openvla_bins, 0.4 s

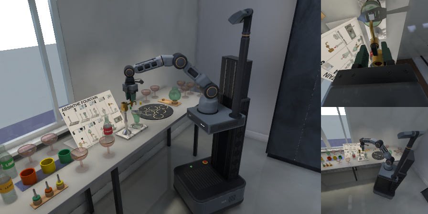R -204 -61 1524, 1 92 39, 82 22 -53, 34. Base. Camera 811, -2 -92 -40

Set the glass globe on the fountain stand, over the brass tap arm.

129 108 120 128 128 128 202 128 128 128
